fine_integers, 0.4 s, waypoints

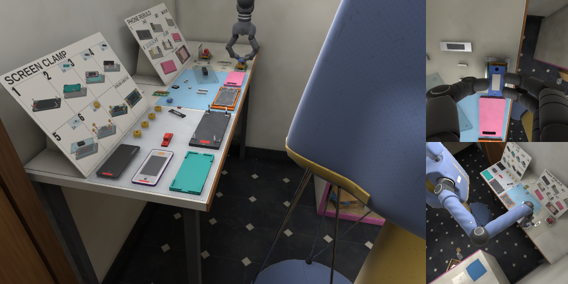R 767 -447 910, 0 0 -100, -86 -52 0, 22, tips 0 -25 159, 15 20 160, -15 20 160. Base. Camera -85 649 1366, 57 -60 -56, -72 -69 0
76726,-44679,91038,-27327,15439,32,2209,0,-2460,15926,1517,2003,16010,-1517,1994,16030,0,0,0

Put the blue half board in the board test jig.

76673,-44593,90623,-27324,15440,27,730,0,-1956,15736,1517,1722,15841,-1517,1522,15836,5,1,1
